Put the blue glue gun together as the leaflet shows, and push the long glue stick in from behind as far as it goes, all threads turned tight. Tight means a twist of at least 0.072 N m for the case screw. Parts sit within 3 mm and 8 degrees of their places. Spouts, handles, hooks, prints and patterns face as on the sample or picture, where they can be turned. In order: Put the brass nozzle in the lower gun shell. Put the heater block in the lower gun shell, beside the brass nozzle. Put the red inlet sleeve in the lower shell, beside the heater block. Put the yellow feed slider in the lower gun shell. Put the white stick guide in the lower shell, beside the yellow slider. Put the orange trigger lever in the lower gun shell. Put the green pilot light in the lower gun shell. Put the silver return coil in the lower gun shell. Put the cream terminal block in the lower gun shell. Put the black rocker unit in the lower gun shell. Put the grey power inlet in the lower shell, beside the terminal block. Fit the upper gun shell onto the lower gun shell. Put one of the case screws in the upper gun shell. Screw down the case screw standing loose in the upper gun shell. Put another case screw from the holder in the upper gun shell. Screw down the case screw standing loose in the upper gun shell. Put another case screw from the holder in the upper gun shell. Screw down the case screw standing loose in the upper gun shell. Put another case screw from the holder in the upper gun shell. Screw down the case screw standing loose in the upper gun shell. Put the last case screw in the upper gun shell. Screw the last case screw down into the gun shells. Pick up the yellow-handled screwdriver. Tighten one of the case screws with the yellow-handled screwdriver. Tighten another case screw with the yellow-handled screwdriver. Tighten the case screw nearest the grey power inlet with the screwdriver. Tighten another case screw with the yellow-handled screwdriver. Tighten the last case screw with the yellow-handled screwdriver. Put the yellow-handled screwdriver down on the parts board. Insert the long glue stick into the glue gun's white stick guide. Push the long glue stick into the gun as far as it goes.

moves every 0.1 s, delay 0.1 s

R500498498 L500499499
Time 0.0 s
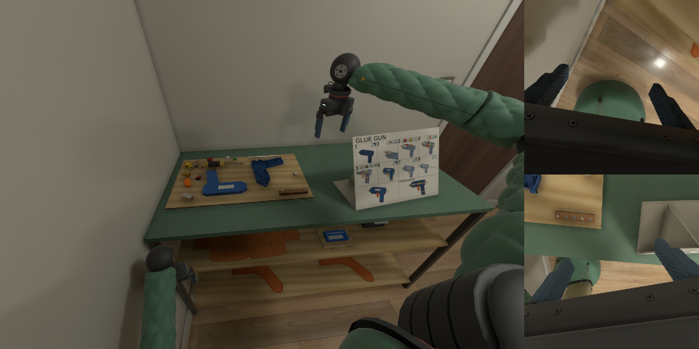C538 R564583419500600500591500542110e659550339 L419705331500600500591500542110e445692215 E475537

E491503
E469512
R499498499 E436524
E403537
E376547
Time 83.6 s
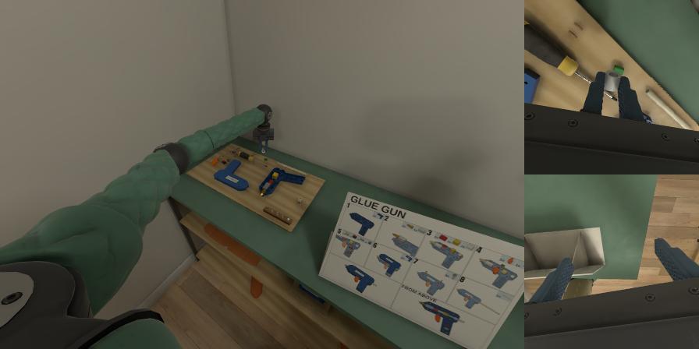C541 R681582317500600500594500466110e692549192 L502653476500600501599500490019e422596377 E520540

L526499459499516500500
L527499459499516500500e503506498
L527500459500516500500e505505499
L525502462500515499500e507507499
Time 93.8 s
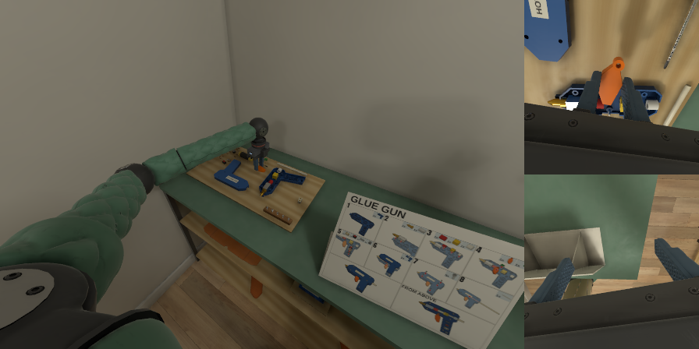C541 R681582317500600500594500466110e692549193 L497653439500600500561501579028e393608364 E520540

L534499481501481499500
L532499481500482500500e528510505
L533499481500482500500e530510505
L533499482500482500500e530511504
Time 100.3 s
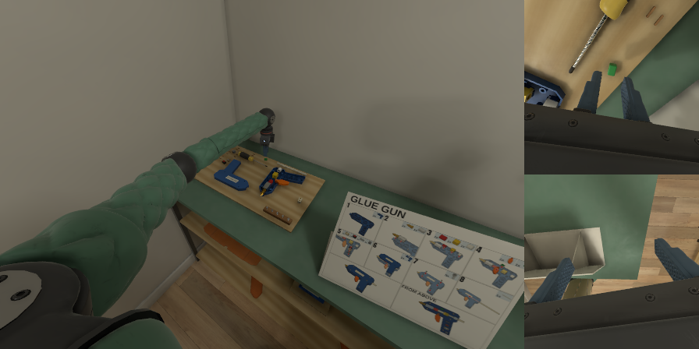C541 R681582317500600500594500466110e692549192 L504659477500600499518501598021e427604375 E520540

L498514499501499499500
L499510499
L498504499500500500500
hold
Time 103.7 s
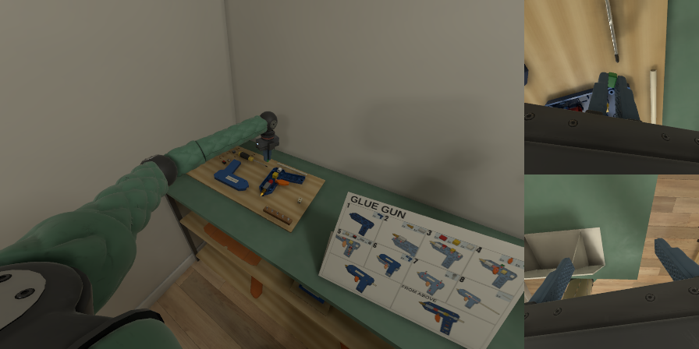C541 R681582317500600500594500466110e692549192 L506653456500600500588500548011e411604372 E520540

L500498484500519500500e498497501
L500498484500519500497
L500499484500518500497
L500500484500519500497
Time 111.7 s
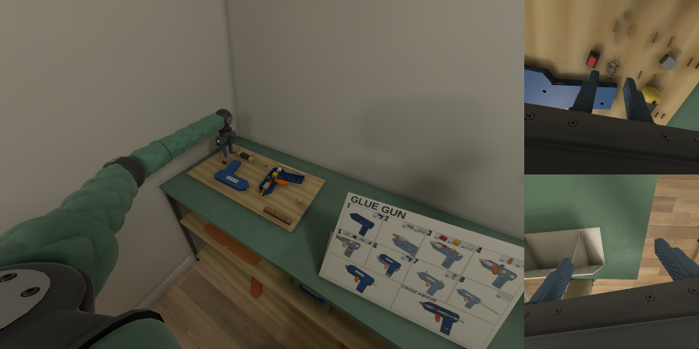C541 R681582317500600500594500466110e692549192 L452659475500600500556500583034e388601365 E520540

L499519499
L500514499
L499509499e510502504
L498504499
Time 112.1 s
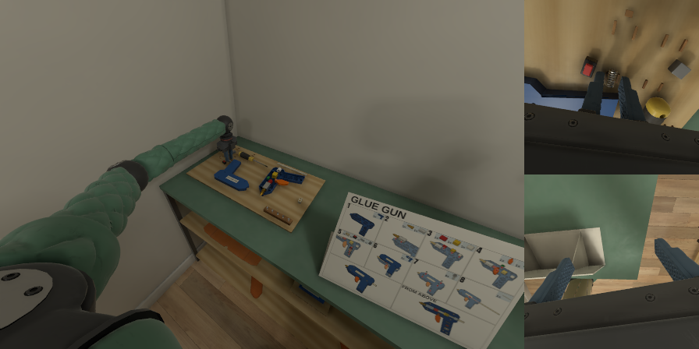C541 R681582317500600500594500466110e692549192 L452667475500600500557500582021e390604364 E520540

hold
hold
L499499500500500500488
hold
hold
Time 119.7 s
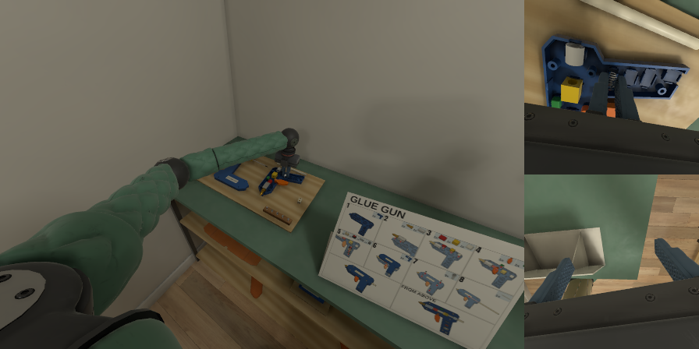C541 R681582317500600500594500466110e692549193 L529665439500600500588500453011e420607373 E520540

hold
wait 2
L499494500
L499490499500500500482
L497492497
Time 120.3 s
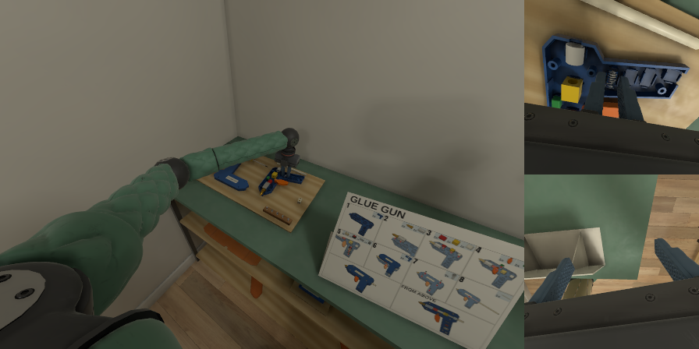C541 R681582317500600500594500466110e692549193 L529664439500600500588500453018e420607373 E520540

L496496495
hold
hold
L499499499
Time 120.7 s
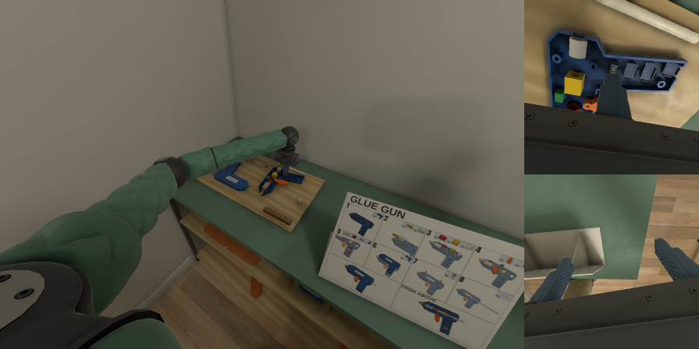C541 R681582317500600500594500466110e692549193 L528662438500600500588500453000e419607373 E520540

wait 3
L499500499
L499501499
L499502500
L499502500
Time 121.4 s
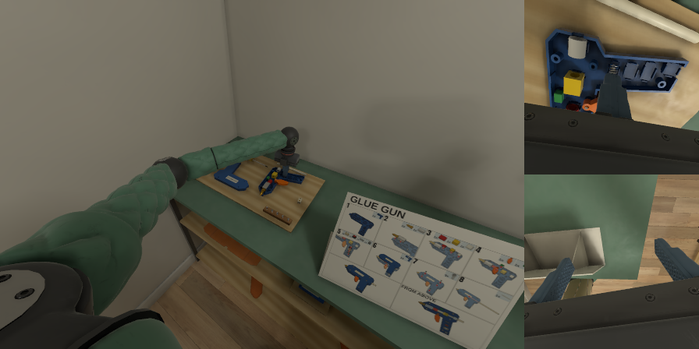C541 R681582317500600500594500466110e692549193 L528663437500600500588500453000e419607373 E520540

hold
L499501500
hold
L499499499
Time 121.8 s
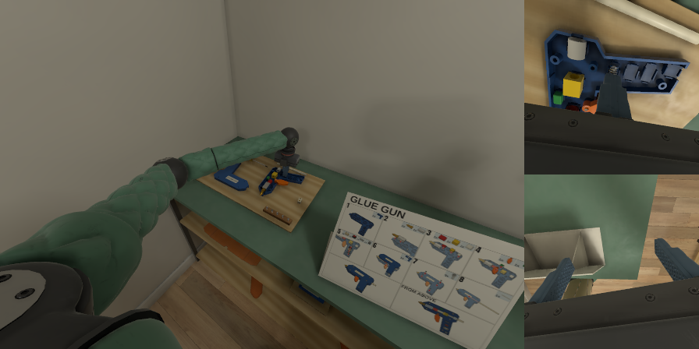C541 R681582317500600500594500466110e692549193 L528664438500600500588500453000e419607373 E520540

hold
hold
hold
hold
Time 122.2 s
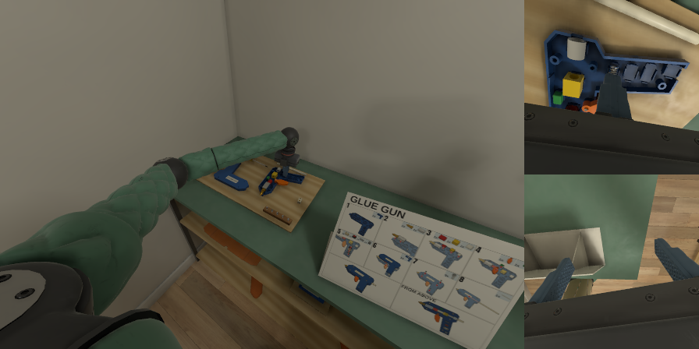C541 R681582317500600500594500466110e692549193 L528664438500600500588500453000e419607373 E520540

hold
hold
L499495499500500499510
L499492499500500499530
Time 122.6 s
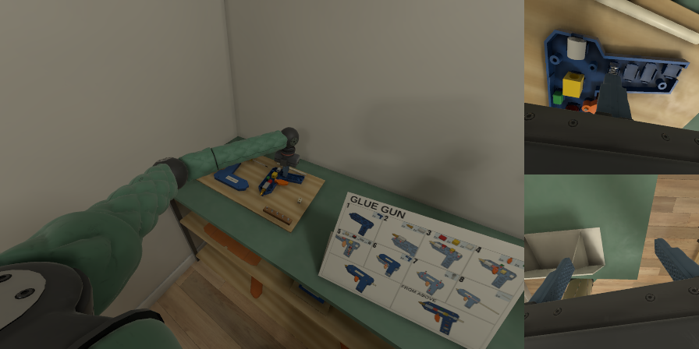C541 R681582317500600500594500466110e692549193 L528664438500600500588500453000e419607373 E520540

L499490500
L499490499
L499493499
hold
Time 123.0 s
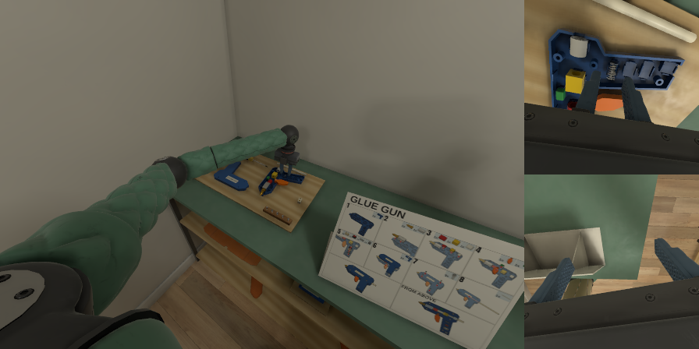C541 R681582317500600500594500466110e692549193 L528660438500600500588500453030e419606373 E520540

L499498499
hold
L499499499500500500485
L499502499
L499504499500500500470
L498505500
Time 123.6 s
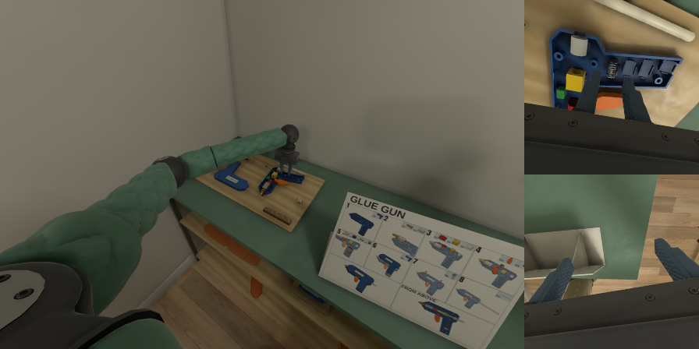C541 R681582317500600500594500466110e692549193 L528660437500600500588500453024e419606373 E520540

L498505500
hold
hold
hold
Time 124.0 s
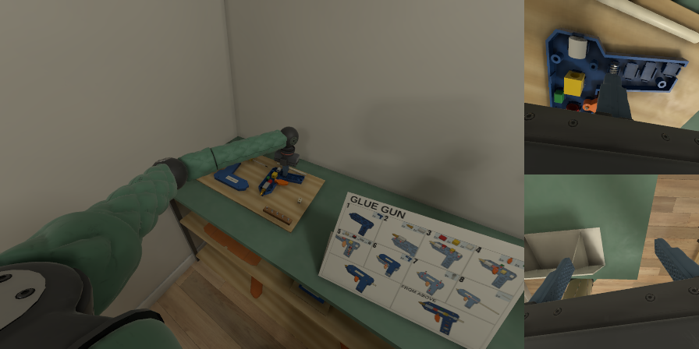C541 R681582317500600500594500466110e692549193 L528663437500600500588500453000e419607373 E520540

L499499499
L499501499
L499502500
L499502500
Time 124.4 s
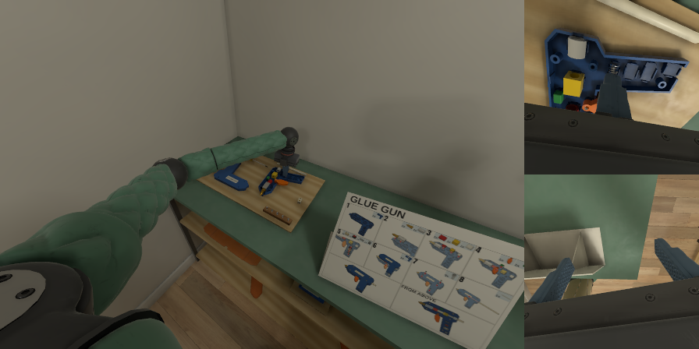C541 R681582317500600500594500466110e692549193 L528663437500600500588500453000e419607373 E520540

L499501500
L499501500
L499500500
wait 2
L499496499500500500510
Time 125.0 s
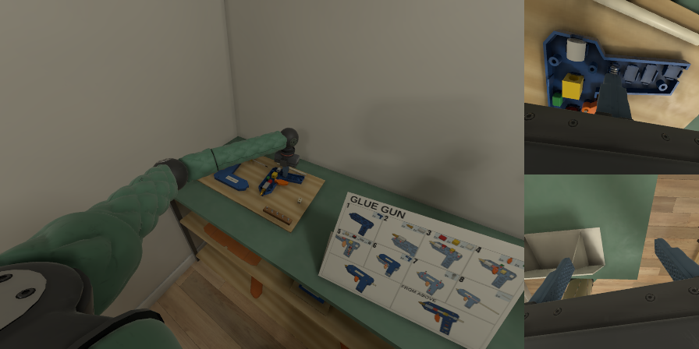C541 R681582317500600500594500466110e692549193 L528664438500600500588500453000e419608372 E520540

L499492499500500500530
L499490500
L499490500
L499493499
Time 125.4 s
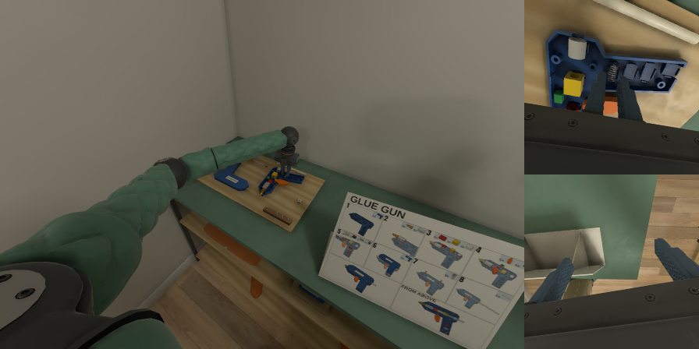C541 R681582317500600500594500466110e692549193 L528662438500600500588500453027e419607373 E520540

hold
hold
hold
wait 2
L499489499
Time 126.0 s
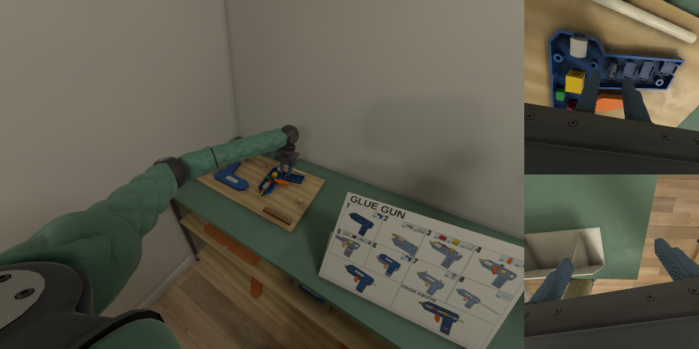C541 R681582317500600500594500466110e692549193 L529661438500600500588500453030e419607373 E520540

L499481497
L503480484501499500500
L508487469500499500503e502500500
L512493459500499500500
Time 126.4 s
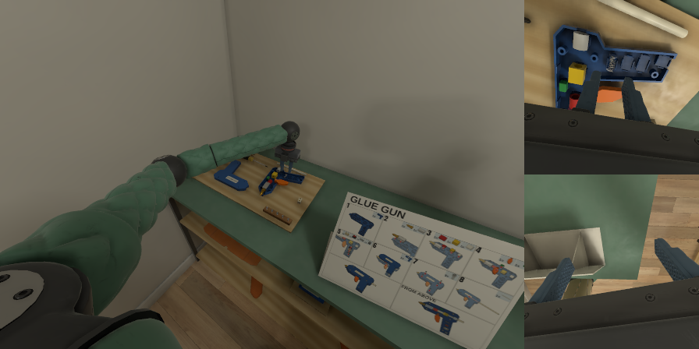C541 R681582317500600500594500466110e692549192 L529655435500600500589500454030e418605373 E520540

L513498456500498500504
L513502453
L513502454499498500500
L513502455
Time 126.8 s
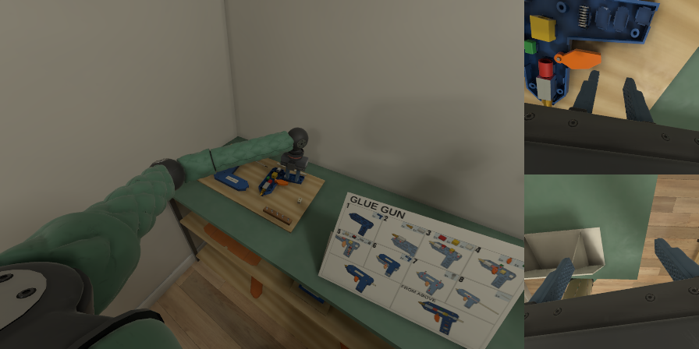C541 R681582317500600500594500466110e692549193 L535655417500600501590500456034e417608372 E520540

L512501458500499500500
L509500467500499500500e508507499
L506500476500499500503e507504500
L502499488
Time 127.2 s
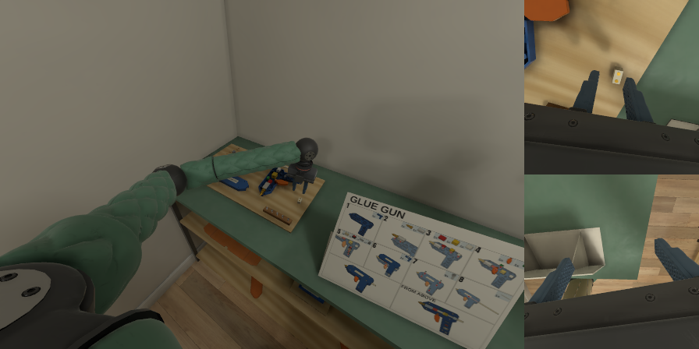C541 R681582317500600500594500466110e692549193 L540655400500600501591501458034e418613370 E520540

hold
hold
hold
hold
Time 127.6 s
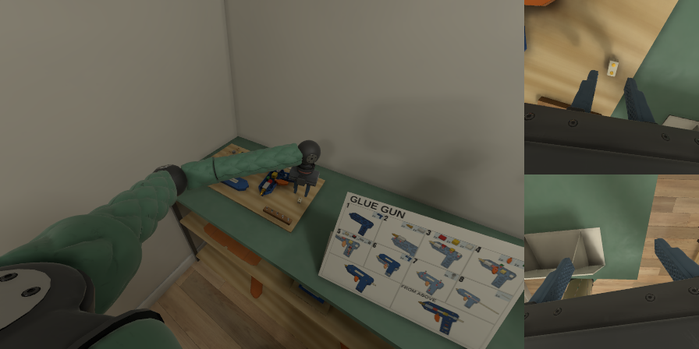C541 R681582318500600500594500466110e692549193 L541656397500600501591501458037e418613370 E520540

L499507499499500499487
L500515500499500499486
L499520500
L499518500
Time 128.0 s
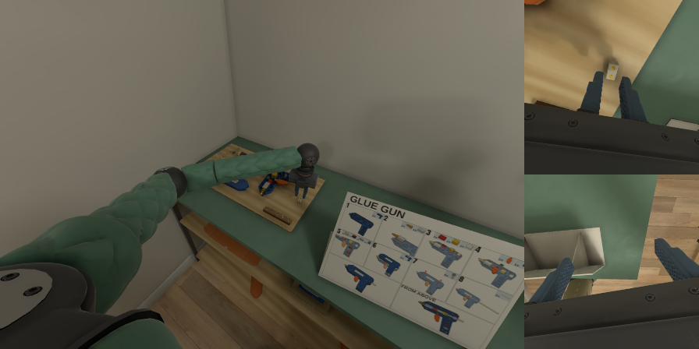C541 R681582317500600500594500466110e692549193 L541660397500600499591499458023e418615369 E520540

L499514499
L499509499
L499504499
hold
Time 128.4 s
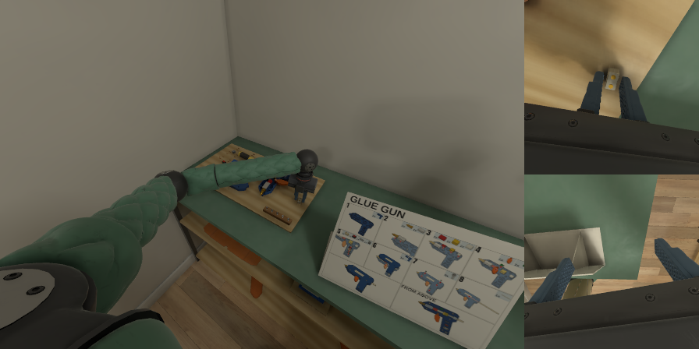C541 R681582317500600500594500466110e692549193 L541666397500600499591499458023e418617368 E520540

hold
L499498500
hold
hold
L499498499500500500487
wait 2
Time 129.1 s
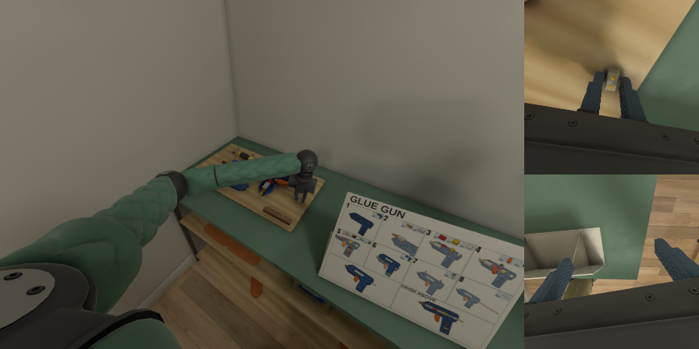C541 R681582317500600500594500466110e692549193 L541666397500600499591500458023e418617368 E520540

hold
hold
L499499500501500500496
L499499500501500500504
L499499499500500500500
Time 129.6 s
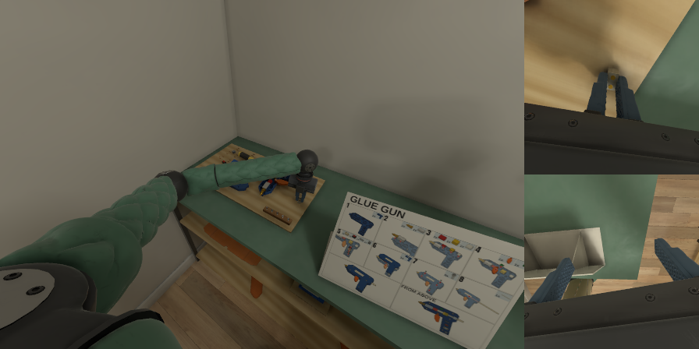C541 R681582317500600500594500466110e692549193 L541666397500600500591500458013e418617368 E520540

hold
L499493499
L498483500
L498474505
L499468513
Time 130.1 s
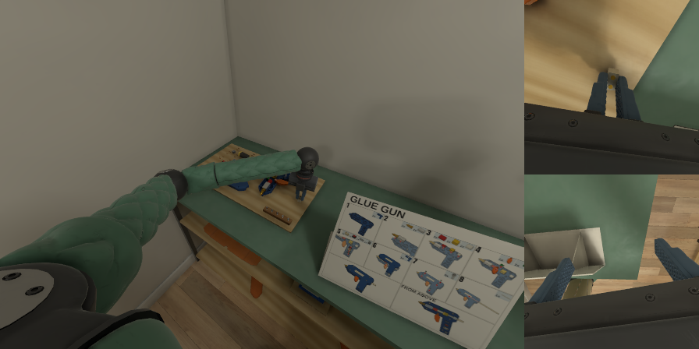C541 R681582317500600500594500466110e692549193 L541662397500600500591500458013e418616368 E520540

L499473525500501500500e511483510
L499486540500502500500e514484510
L498496550500502500500e517488508
L499500553500502500500e520490507
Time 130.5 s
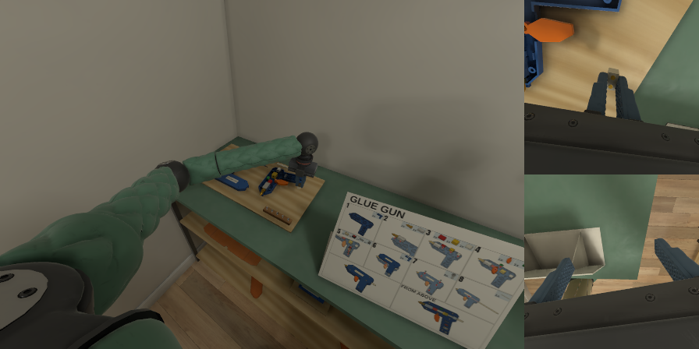C541 R681582318500600500594500466110e692549193 L541653411500600499590500456013e420610372 E520540

L499500551
L499500549501502500500
L498504537
L499511520
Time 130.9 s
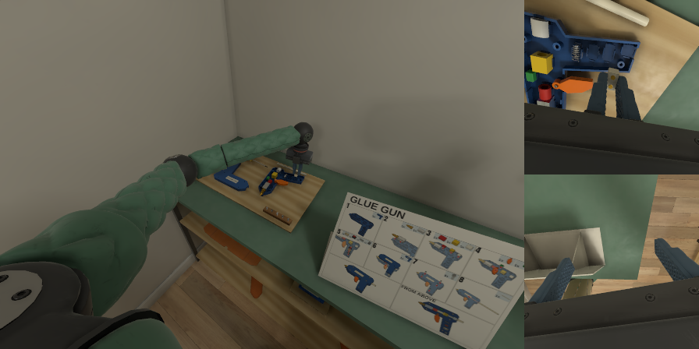C541 R681582317500600500594500466110e692549193 L541654432500600499589500454013e427606375 E520540

L499514506
L499510500
L499505500
hold
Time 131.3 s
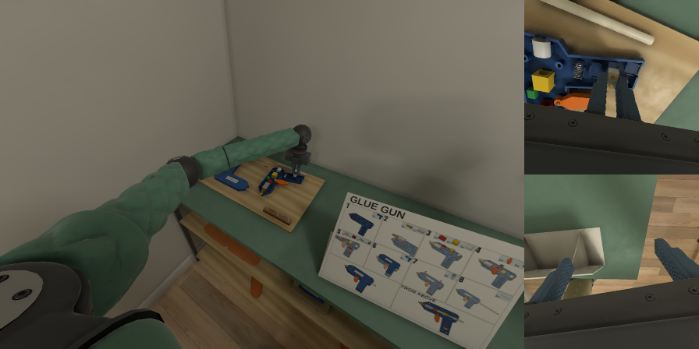C541 R680582317500600500594500466110e692549192 L541660435500600500589500454013e429607374 E520540

hold
hold
L499500499
L499502499
L499504498
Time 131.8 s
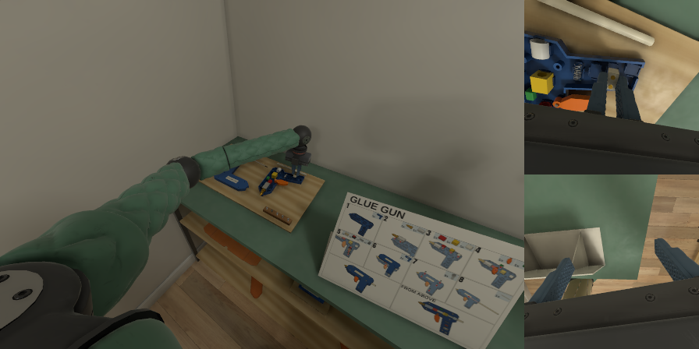C541 R681582317500600500594500466110e692549193 L541660435500600500589500454013e430607374 E520540

L499505498
L499505499
L498504499
L499504499
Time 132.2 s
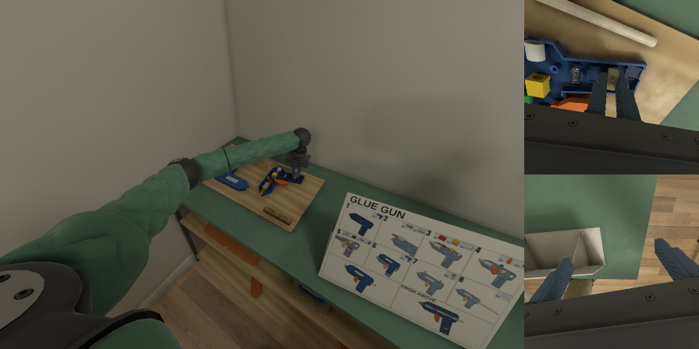C541 R681582317500600500594500466110e692549193 L541663435500600500589500454013e430608374 E520540

L499504499
L499502499
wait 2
L499500499500499499510
L499500499500499499507
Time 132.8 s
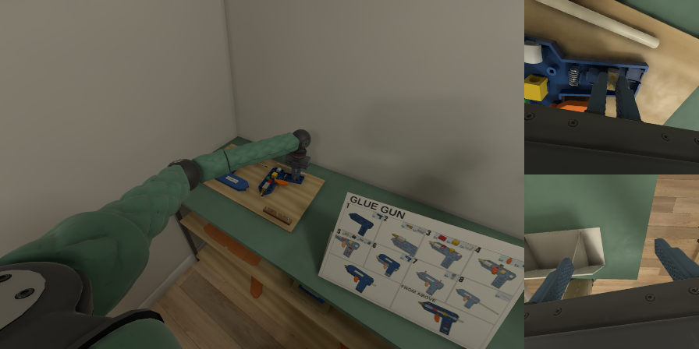C541 R681582317500600500594500466110e692549193 L541665435500600500589500454013e430609374 E520540

L499500499500500500500
L499499500
hold
hold
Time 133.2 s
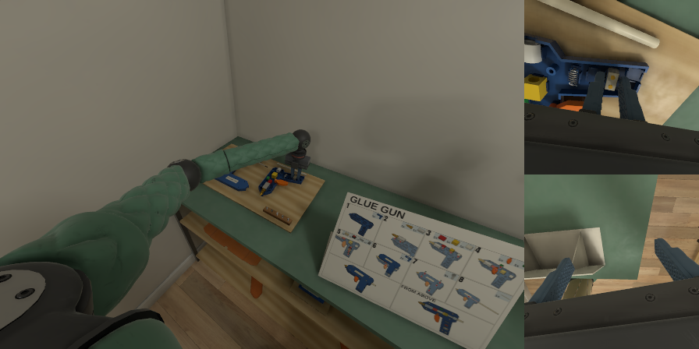C541 R681582317500600500594500466110e692549193 L541665435500600500589500454020e430609373 E520540

L499499499
L499497499
L499488499
L497478500e504490505
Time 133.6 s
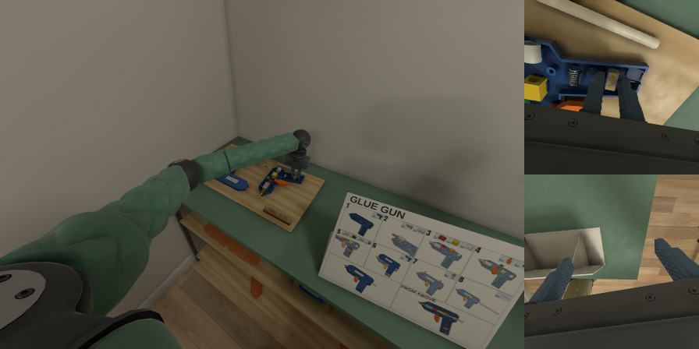C541 R681582317500600500594500466110e692549193 L541665435500600500589500454020e430609373 E520540

L486473504500501500500e496486506
L473474509500503500503
L460483514500504500500
L453495515500504500500
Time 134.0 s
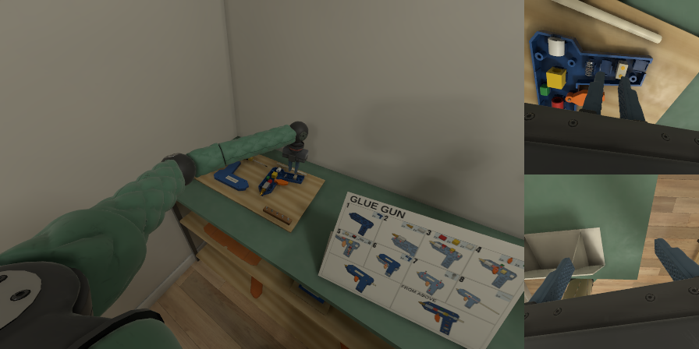C541 R680582317500600500594500466110e691549193 L535655437500600500588500452022e424604375 E520540

L449500517500504500500
L450499518500505499503e474494496
L449499518500505500500e475493496
L448499518500505500500e475494495
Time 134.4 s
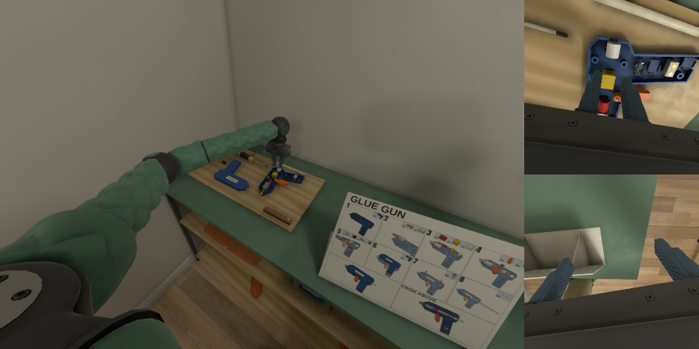C541 R681582317500600500594500466110e692549193 L516654444500600500585500447026e411602373 E520540

L449500517500505500500e478495495
L448500518500505500504
L449500518500505500500
L448500518500505500500
